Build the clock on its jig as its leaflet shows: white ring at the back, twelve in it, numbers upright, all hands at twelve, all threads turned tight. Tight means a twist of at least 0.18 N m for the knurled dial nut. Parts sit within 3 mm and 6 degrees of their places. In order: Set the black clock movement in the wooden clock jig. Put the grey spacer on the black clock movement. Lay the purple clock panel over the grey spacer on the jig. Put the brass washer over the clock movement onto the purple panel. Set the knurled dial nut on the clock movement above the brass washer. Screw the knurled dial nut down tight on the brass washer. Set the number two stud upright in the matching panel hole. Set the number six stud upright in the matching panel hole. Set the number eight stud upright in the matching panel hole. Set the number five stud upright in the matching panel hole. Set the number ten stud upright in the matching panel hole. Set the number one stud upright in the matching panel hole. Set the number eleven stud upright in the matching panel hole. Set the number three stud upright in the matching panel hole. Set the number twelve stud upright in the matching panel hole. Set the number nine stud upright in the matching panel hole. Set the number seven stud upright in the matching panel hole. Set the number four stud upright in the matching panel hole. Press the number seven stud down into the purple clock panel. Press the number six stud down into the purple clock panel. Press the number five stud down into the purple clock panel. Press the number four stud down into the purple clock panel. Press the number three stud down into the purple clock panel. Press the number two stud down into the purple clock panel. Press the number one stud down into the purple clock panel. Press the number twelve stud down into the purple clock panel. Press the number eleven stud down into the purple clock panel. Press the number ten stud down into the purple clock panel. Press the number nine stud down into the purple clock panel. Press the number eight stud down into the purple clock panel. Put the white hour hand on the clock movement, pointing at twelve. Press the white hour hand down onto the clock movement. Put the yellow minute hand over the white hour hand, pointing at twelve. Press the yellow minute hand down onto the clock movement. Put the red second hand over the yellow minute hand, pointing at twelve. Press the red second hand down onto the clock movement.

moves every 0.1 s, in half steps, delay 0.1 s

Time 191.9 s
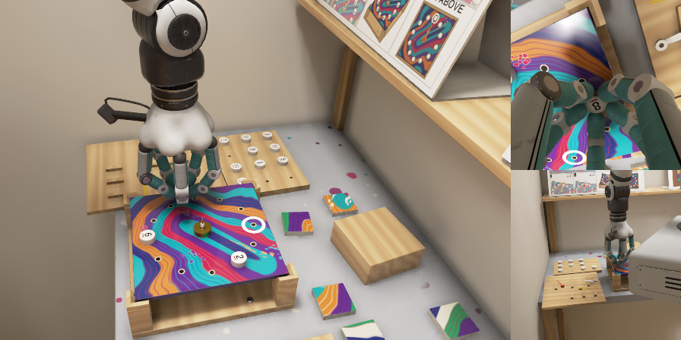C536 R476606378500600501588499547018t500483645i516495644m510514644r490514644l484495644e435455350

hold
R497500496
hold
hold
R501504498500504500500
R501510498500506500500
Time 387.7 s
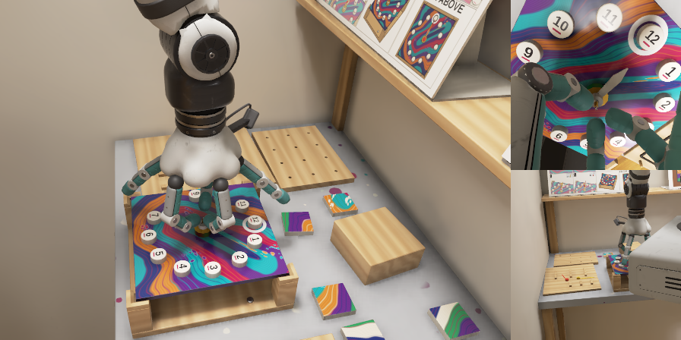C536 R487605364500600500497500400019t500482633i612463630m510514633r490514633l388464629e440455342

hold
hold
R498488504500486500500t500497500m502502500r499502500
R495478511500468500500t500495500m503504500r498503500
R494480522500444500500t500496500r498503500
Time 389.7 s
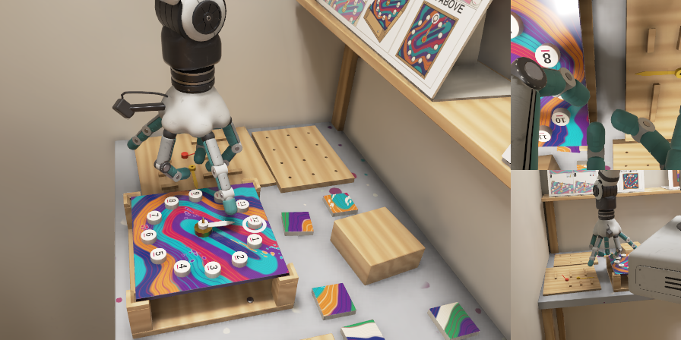C536 R482605391500600499560500580029t500477633i613463629m513518633r487518633l387463629e437458355

R494504532502410501500
R492504532500410500500
R492504532500410500500
R493502534502410501500
R492504532502408501500
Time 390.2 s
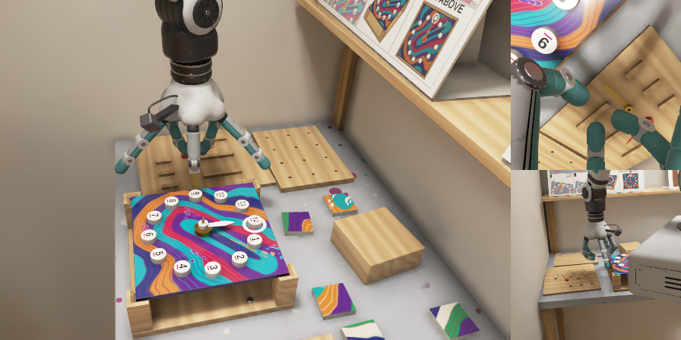C536 R480607400500600500480500598029t500477633i613463629m513518633r487518633l387463629e436461360

R492504532501408498500
R492504532501410498500
R493504534500410500500
R494504532500408500500
R494504532500408500500
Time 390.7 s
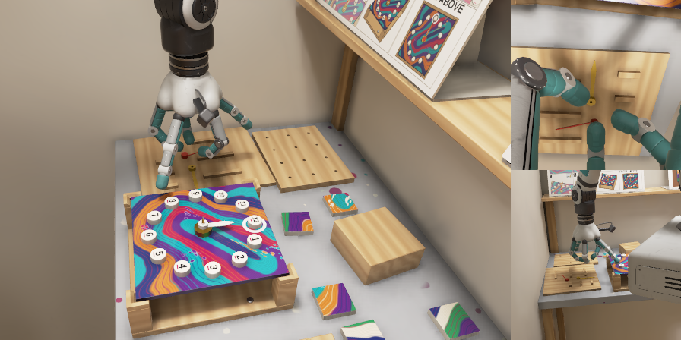C536 R478608410500600499413500549029t500477633i613463629m513518633r487518633l387463629e436464365

R493504534502410501500
R492510532502410501500
R493526530500414500500
R494542526500424500500
R497546516500452500500
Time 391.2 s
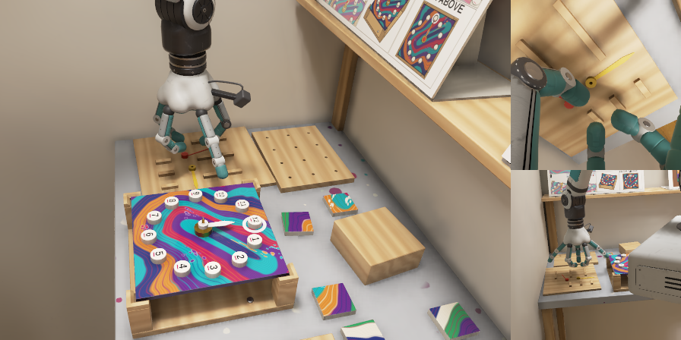C536 R476613419500600499405500469029t500477633i613463629m513518633r487518633l387463629e436468371

R497538505503480499500
R498520499
R499506497
hold
hold
R499508497
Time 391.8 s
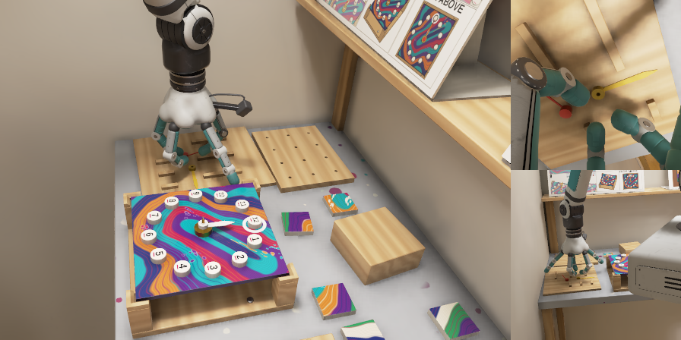C536 R476620420500600500411500455029t500477633i613463629m513518633r487518633l387463629e438474375

R497520496
R497524496
R499522497
R499520497
R501516498500500500500
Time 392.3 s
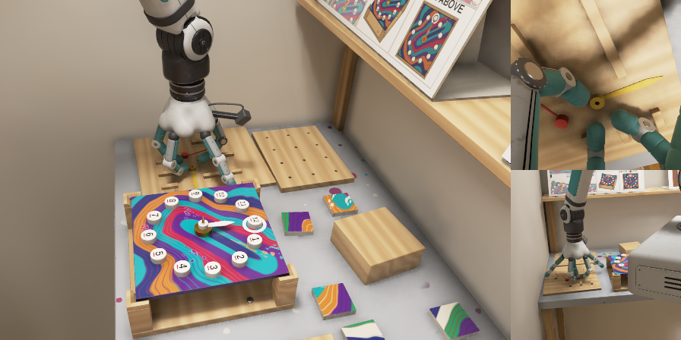C536 R475625420500600500411500455029t500477633i613463629m513518633r487518633l387463629e440477377

R499510497
hold
hold
Rt500503500m498498500r502497500
Rt500505500m497496500r503496500
hold
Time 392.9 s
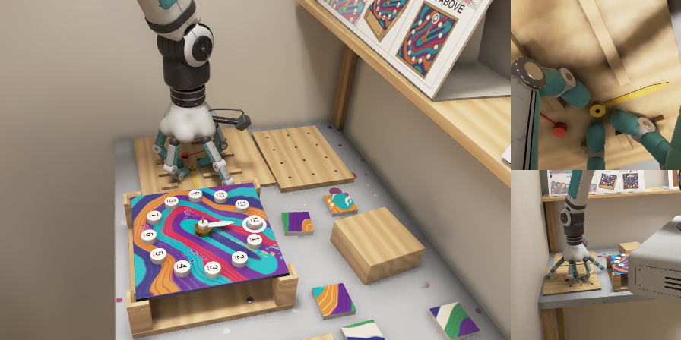C536 R476627420500600500411500455027t500478632i613463629m513518632r487517632l387463629e440478378

Rt500504501m498497501r502497501
Rt500504501m498497501r502497501
Rt500504501m498497501r502497501
Rt500504500m497496500r503496500
Rt500505500m497496500r503496500
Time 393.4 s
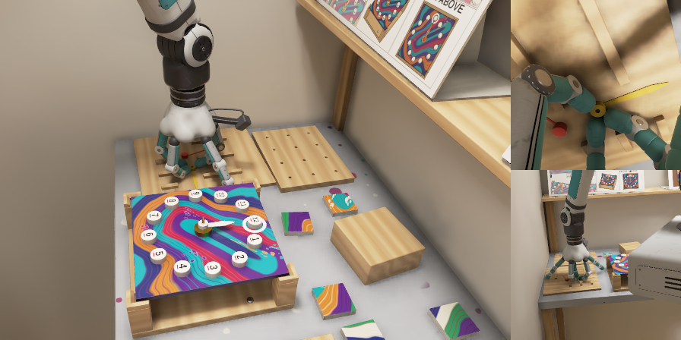C536 R476627420500600500411500455013t500486632i613463629m509512632r491512632l387463629e440478378

Rt500499500m501500500r503496500
Rt500501500m500499500r500500501
Rt500503498i499501501m498497498r501498498l501501502
Rt500507496i494502505m496495497r502497497l504502504
Rt500508494m495493495r504495495l506502505
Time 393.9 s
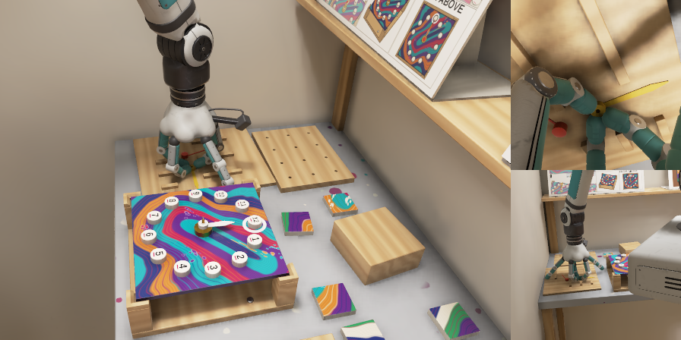C536 R476627420500600500411500455009t500488632i612464630m508511632r493509632l388464630e440478378

Ri494502505l506502505
Ri494502505l506502505
Ri494502505l506502505
Ri494502504l506502505
Ri494502504l506502505
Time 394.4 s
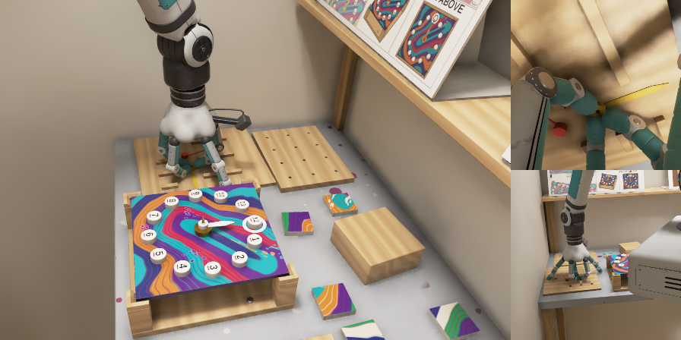C536 R476627420500600501411500455008t500488632i603467638m508511632r494509632l393465634e440478378

Rt500508494i493502504
R499498497i493502504l506502505
R499490497
R497478496i493502504r504496497l506502505
R497466496
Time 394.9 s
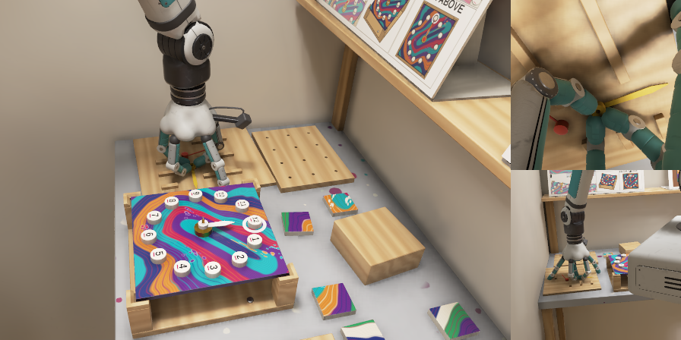C536 R476626420500600501411500455008t500488632i594469643m507511632r494508632l397467638e440478377

R499442497498504499500
R501412494500512500500
R503408484500534500500
R505432471500564500500
R506464463499584502500
